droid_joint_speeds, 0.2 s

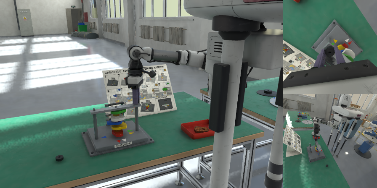R joints 46 91 -80 116 -84 98 -155, 664 88 1007, -1 1 -100, -71 70 1, 30. Torso joints 682. Base. Camera -263 643 1383, 81 -51 -30, -54 -84 -2

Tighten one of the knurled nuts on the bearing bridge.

[0.02, 0.07, -0.02, 0.01, 0.05, -0.07, 2.17, 0.86, -0.009, 0.000, 0.000, 0.00]
